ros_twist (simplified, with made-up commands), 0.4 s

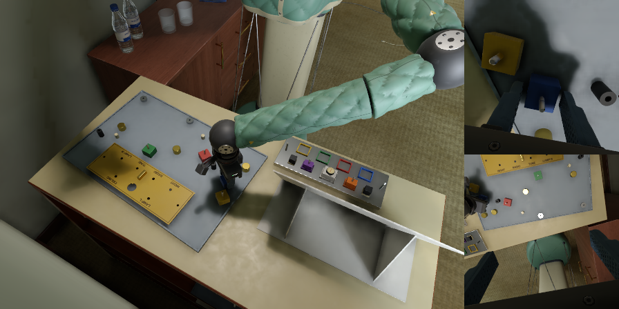R 736 -80 1363, 0 0 -100, 0 -100 0, 110. L 785 198 856, 0 0 -100, -55 -84 0, 45. Camera 1184 457 1660, -49 -30 -82, -53 85 1

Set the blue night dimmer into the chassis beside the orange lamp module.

right_twist: {linear: {x: 0.000, y: 0.000, z: 0.000}, angular: {x: 0.00, y: 0.00, z: 0.00}}
right_gripper: {position: 0.110}
left_twist: {linear: {x: -0.001, y: 0.000, z: -0.012}, angular: {x: 0.00, y: 0.00, z: 0.00}}
left_gripper: {position: 0.045}
